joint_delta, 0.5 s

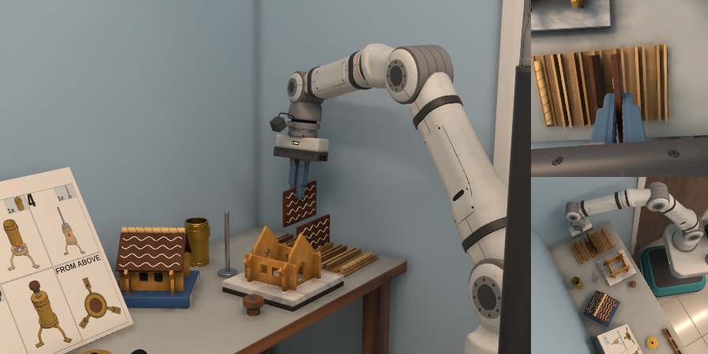R joints 3 33 72 9 79 63, 661 -2 144, -7 16 -98, 93 37 0, 6. Torso joints 362. Camera -738 961 568, 82 -52 -22, -53 -85 -1

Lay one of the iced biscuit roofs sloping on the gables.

R499493489515535553501
